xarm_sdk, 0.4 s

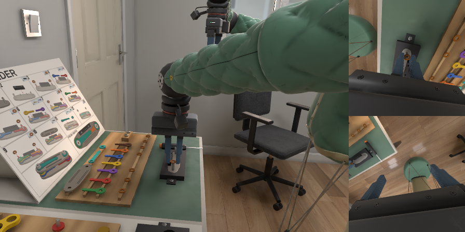R 538 84 1114, 0 0 -100, 0 -100 0, 110. L 552 432 871, 0 0 -100, 96 27 0, 15. Base. Camera 359 993 1190, 31 -89 -32, -94 -34 4
right.set_servo_cartesian([537.5, 83.6, 1114.0, 179.9, 0.1, 0.0])
right.set_gripper_position(850)
left.set_servo_cartesian([551.9, 431.8, 870.8, -179.9, -0.1, 105.4])
left.set_gripper_position(114)
base.move(0.0, 0.0, 0.0)

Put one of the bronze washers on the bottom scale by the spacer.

right.set_servo_cartesian([536.9, 83.9, 1114.3, 179.8, 0.1, 0.0])
left.set_servo_cartesian([552.2, 429.6, 869.4, -180.1, -0.1, 105.4])
left.set_gripper_position(0)
